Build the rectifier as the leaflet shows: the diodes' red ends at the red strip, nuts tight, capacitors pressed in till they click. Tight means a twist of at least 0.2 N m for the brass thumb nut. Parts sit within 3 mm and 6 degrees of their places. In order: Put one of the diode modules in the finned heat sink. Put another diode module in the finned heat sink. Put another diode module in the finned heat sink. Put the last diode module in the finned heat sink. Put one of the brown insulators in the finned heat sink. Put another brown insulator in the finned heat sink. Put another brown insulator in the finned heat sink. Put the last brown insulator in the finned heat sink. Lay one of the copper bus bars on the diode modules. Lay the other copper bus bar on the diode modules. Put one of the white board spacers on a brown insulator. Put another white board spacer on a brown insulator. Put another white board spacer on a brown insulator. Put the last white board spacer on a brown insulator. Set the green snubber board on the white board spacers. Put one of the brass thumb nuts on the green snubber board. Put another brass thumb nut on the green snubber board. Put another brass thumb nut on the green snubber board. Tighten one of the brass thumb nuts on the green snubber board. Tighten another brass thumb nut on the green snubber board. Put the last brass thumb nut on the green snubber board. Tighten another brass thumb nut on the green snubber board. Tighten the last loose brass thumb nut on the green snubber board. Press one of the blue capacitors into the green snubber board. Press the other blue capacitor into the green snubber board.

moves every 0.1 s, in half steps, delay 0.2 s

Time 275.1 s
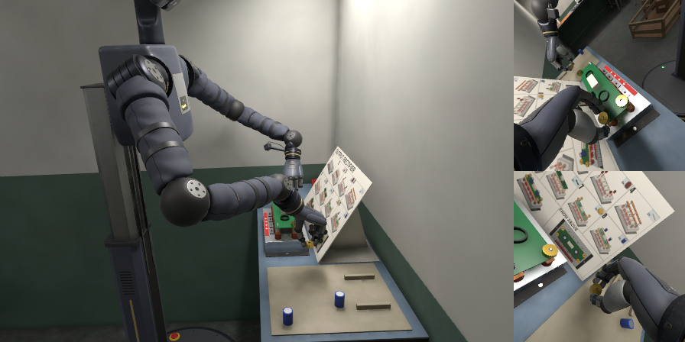C519 R532630474501600500592500539017t515530624i524563625m506562625r490542557l478541551e462564401 L525628556500600500514500599030t515476625i524431625m507431625r490460566l478461560e473555625

R457478560502458500500
R455478560502458500500
R455478558500460502500
R462482552500464502500
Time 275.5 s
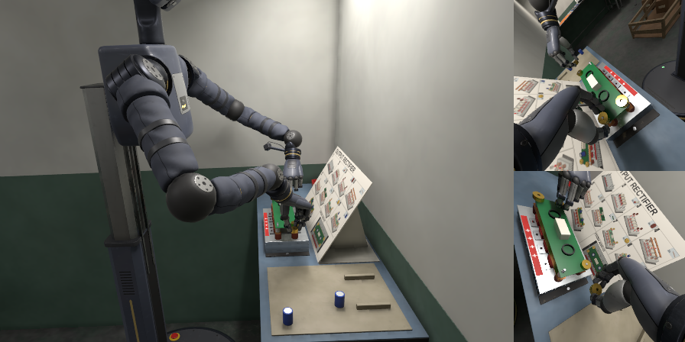C519 R520624489501600500572500569017t515531624i524563625m505562625r490543556l478542551e467561402 L525628556500600500514500599030t515476625i524431625m507431625r490460566l478461560e473555625

R468488543500470500500e527490513
R479494529500480500500
R487500515502490502500
R494504508502494502500
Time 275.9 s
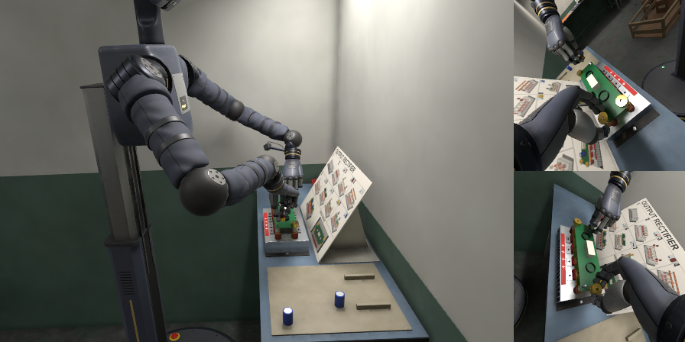C519 R512621500501600499553500585017t515531624i524563625m505562625r490543556l478542551e472560405 L525628556500600500514500599030t515476625i524431625m507431625r490460566l478461560e473555625

R496502504500496500500
R498500502
hold
hold
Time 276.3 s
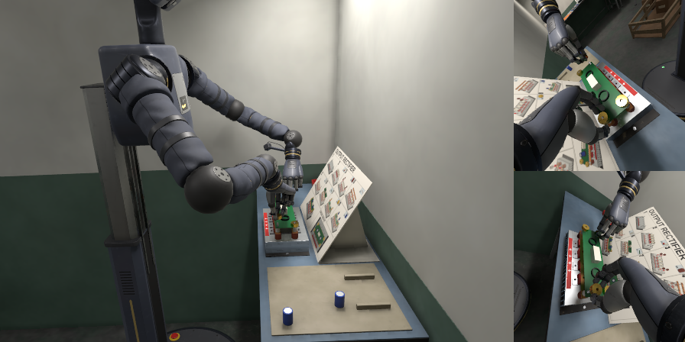C519 R511621501500600500549500587017t515531624i524563625m505562625r490543556l478542551e473560406 L525628556500600500514500599030t515476625i524431625m507431625r490460566l478461560e473555625

hold
R500510500
R500520500502500500500
R500522502
R500518500
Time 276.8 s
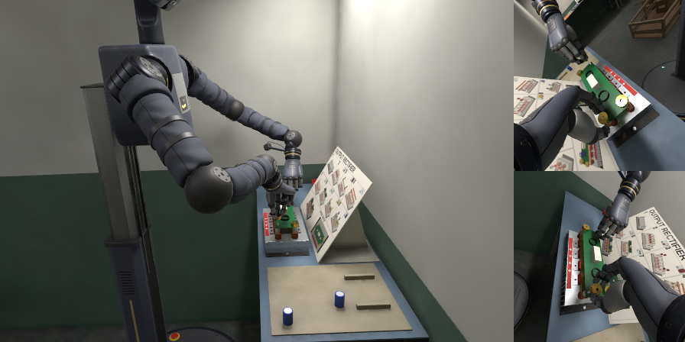C519 R511623501500600500549500587017t515531624i524563625m505562625r490543556l478542551e472561406 L525628556500600500514500599030t515476625i524431625m507431625r490460566l478461560e473555625

R500514500500500498500
R500512500
R500510500
R500508500
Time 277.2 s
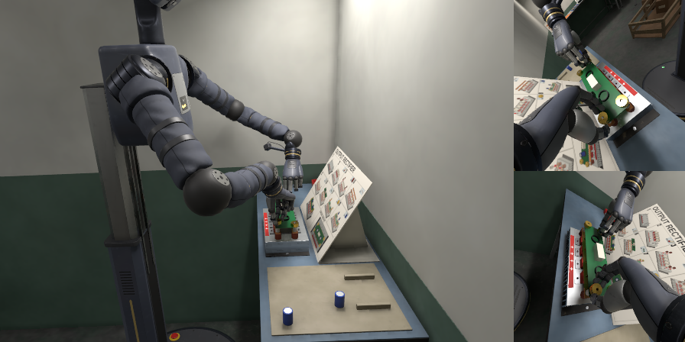C519 R511627502501600501549499587017t515531624i524563625m505562625r490543556l478542551e472562407 L525628556500600500514500599030t515476625i524431625m507431625r490460566l478461560e473555625

hold
R500502500
L500500502
hold
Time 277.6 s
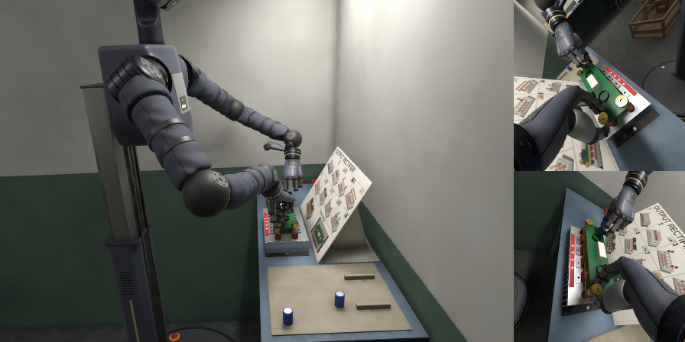C519 R511628502501600501549499587017t514530624i524563625m505562625r490543556l478542551e471563407 L525628556500600500514500599030t515476625i524431625m507431625r490460566l478461560e473555625

R500502500500506500500t501518494i499491497 Lt500495500i500504500m500504500
R498502502498542502500t502524492i498488496m500490496 L498502500500496500500i500505500m500505500
R498500502498580502500t503525491m500489495 L498504500498492500500t500495500i500505500m500505500
R498500500500600500500i498488496 L498504500498492500500t500495500i500505500m499500500
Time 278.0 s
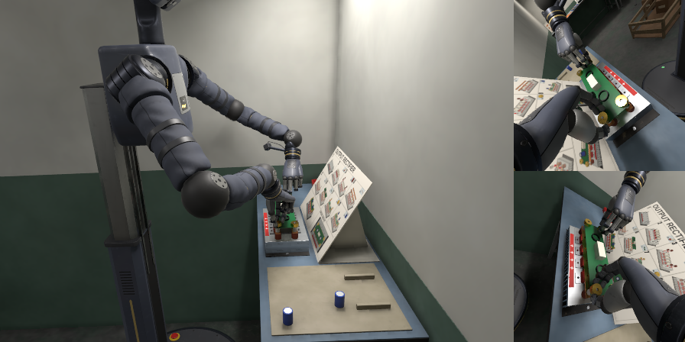C519 R511628502501600500554499584017t514530624i524563625m505562625r490543556l478542551e471563407 L525628556500600500513500599026t515473625i524433625m507433625r490460566l478461560e473555625

R500500500500606500500m500488495e439576571 L500502500500492500500t500495500i500503500m500499500
R500500500498608500500 L500500500500490498500t500496499i500502499m500503499
R500500500498608500500 L500500500500490498500t501487495i499507497m500508497r500500498l501499498
R500500500498608500500e469550615 L500500500500490500500t502485495i498508497m500509497r500500497
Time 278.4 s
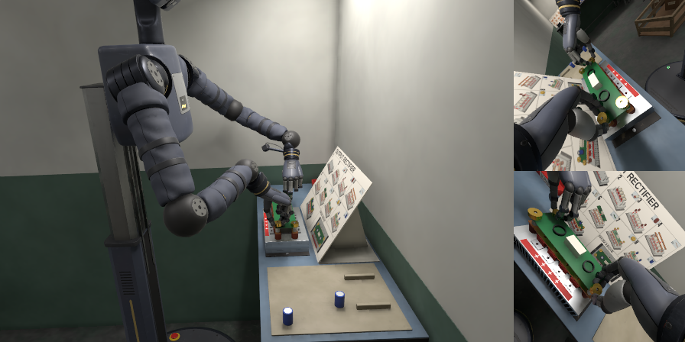C519 R511628502500600500599500515016t513531624i524562625m506562625r490543556l478542551e455583423 L524628556501600500506500600020t515470625i524436626m506434626r490460566l478461560e471555626

R500500502498604500500 L500500500t502485495i498508498r500500497l501500497
R498498502498588500500 L500500500500520500500t503484495i498508498m499509497r500500497l501500497
R498498500500568500500 L502500500500548500500r500500497
R498500500500540500500 L502500500500562500500t503483494i499509497r500500497l500500498
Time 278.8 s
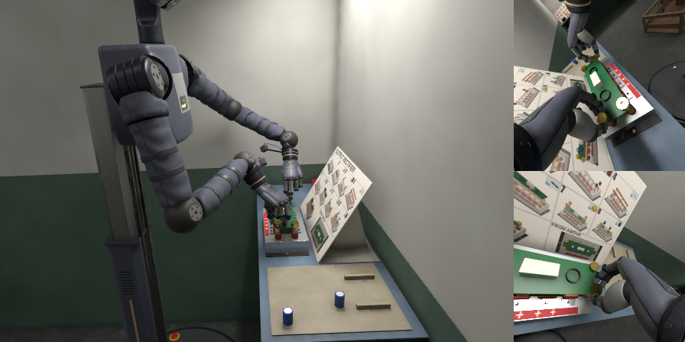C519 R511628502500600500586500450016t513531624i524562625m506562625r490543556l478542551e450590442 L524628556501600500503500600017t514468624i524437625m506435625r490460563l479461557e470554627

R498498502 L500500500502564500500t500482494i499511497m500509497r500500497l500500498
L498500500502564500500t498481493i499512496l500500498
Rt505524491i497487495 L498498500500564500500t496479492i498513496m501509496r500499498l500499498e546494460
L500498500500554500500t495478491m501509496r500499498l500499498
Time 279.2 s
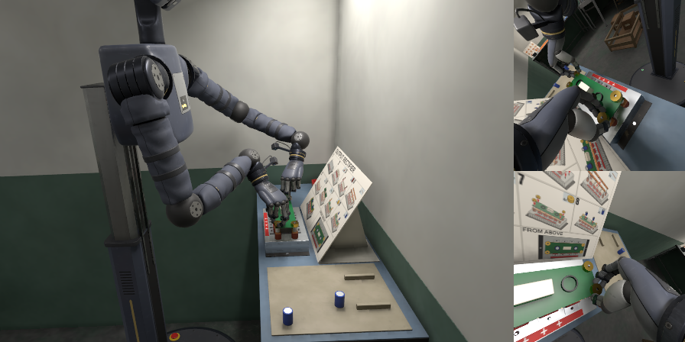C519 R511628502500600500572500430016t514531624i524563625m506562625r490543556l478542551e448592453 L525629556501600500548500588016t520468624i524437625m505437625r490460559l479461554e478556620

L500498500502540500500t493479492
L500498500502522500500t491480492i498513495r499499499l500499499
R498498500 Lt488480492l500499499
Re506498494 L498500502500502500500
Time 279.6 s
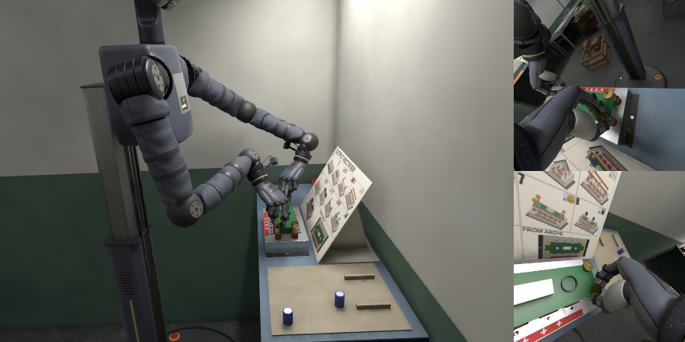C519 R511628502500600500572500430016t514531624i524563625m506562625r490543556l478542551e448592453 L525628556500600500575500566014t524466623i524437625m505438625r490459557l479460552e485555613

Lt486481492r500498499l500499499
hold
Rt503519493i498489496m500490496 L500500500500504500500
R498498502500496500500t501508498i499496499m500496499 L500500500500522500500t484481492
